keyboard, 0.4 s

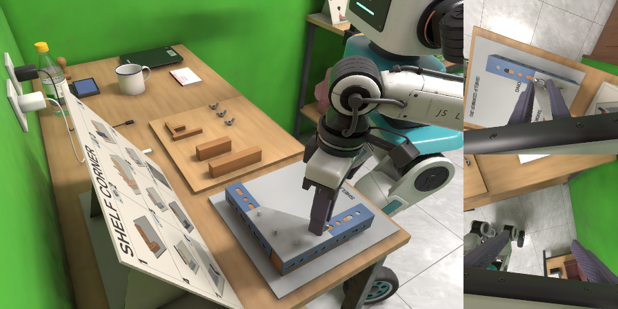R 89 252 1228, 0 100 0, -11 0 99, 128. L 154 456 383, 0 100 0, -55 0 -83, 27. Base. Camera 548, 0 63 78, 100 0 0

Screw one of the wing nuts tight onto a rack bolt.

L> f8 q3 x27
